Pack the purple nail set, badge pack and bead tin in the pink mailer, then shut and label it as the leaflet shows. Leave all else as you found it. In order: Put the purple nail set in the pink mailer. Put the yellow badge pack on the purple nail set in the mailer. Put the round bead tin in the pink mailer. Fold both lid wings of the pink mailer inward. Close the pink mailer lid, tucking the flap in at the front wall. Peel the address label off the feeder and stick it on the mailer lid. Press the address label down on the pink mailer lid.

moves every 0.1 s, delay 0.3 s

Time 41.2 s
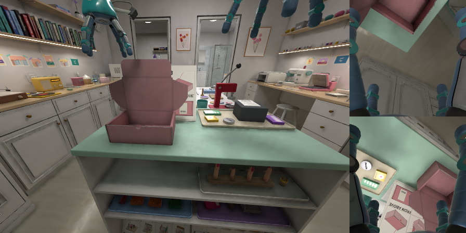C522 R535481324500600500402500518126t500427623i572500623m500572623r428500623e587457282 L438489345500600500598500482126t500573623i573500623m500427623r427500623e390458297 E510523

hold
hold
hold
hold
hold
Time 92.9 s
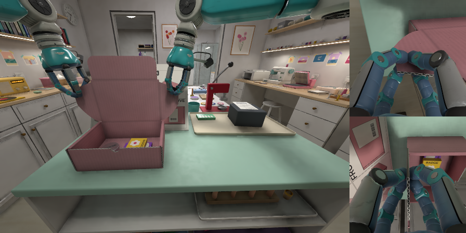C524 R501520349479598499434485427003t500493622i508500623m500509622r493500622e575468314 L424520344520598500567486573002t500508622i508500622m500492622r492500622e399472273 E486524

R500498491496517500500 L502498492497484499500
R499498491496518500500 L502498492496482500500
R498499491496518500500 L503498491496482500500
R498499491496518500500e499493499 L504498491496482500500
R497499491496518500500m499484490r517500489e498492500 L505499492496482500500
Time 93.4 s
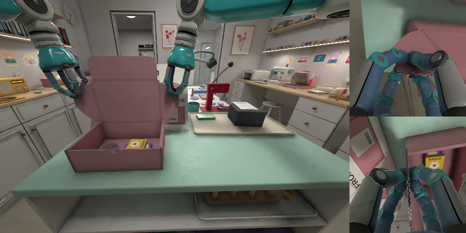C524 R501520345479598500420482443003t500493623i508500623m500509622r493500622e578467313 L424520342521598501552488584002t500508622i508500622m500492622r492500622e395472271 E486524

R496499492496518500500e498497500 L505499492496482499500
R495499492496518500500 L506499492496482499500
R495499492496518500500i480499487m499484490 L506499493496482500500
R494500493496518500500i480499487m499484490r517499489 L507499494496481500500
R493500493496518500500i480499487m498484490r517499490 L507499494496481499500
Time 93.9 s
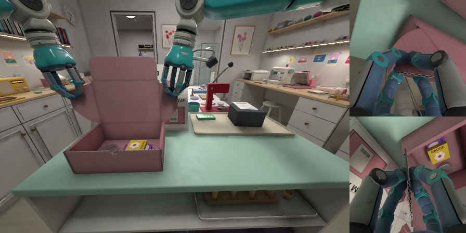C524 R500520341479598500405480475003t500493623i508500623m500509622r493500622e578465313 L426520337521598500521495598002t500508622i508500622m500492622r492500622e391472269 E486524

R493500493496518500500m498484490r516499490 L507499494496482499500
R493500494496518500500t499514491m498484490r516499490 L507499495496482499500
R493500495496518500500i480499486m498484490r516499490 L507499495496482500500
R492501495496518500500t499514491i480499486m498484490r516499490 L508500496496482500500
R492501495496518500500i479499486m498484490r516499490 L508500496496482500500
